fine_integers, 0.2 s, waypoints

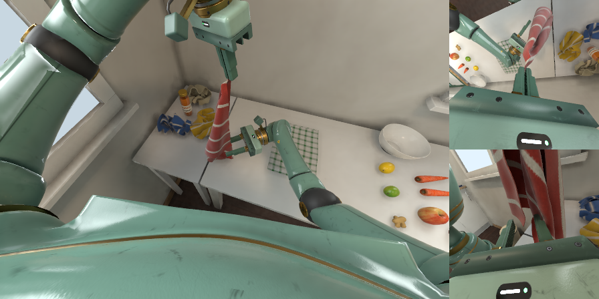R 397 41 189, -40 90 -18, 91 41 0, 40. L 426 40 479, 8 -25 -97, 65 74 -13, 2. Base. Head 8 60. Camera 107 9 685, 50 7 -87, 14 -99 0
39730,4064,18919,-9923,-15315,-8362,4015,42551,4012,47943,10230,27781,-3067,215,0,0,0,1401,10461

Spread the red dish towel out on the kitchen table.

39635,3996,19524,-9922,-15315,-8362,4015,42548,4010,47954,10241,27778,-3065,0,0,0,0,1404,10460
